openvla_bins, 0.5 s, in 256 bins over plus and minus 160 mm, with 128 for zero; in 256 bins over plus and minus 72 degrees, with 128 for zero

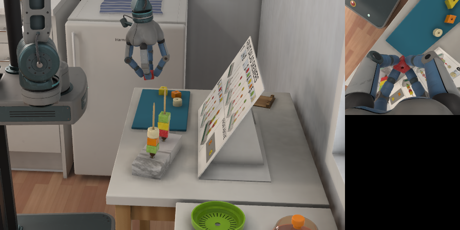R -71 -130 1717, 8 89 45, 99 -4 -10, 25, tips 0 -22 157, 21 0 157, 0 22 158, -20 0 158. Base. Camera 810, 2 -90 -43

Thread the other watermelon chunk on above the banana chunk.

138 124 37 121 80 99 16 128 128 128 128 128 128 128 128 128 128 128 128 128 128 128
